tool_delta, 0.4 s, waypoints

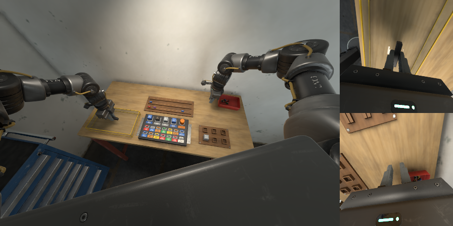R 287 605 520, 2 100 6, 16 -6 98, 20. L -371 624 385, 0 100 0, 16 0 99, 13. Base. Head -14 56. Camera 659, 0 83 56, 100 0 0

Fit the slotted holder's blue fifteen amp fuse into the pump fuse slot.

R654429495506501500500 L500500499500500500487 B500500500
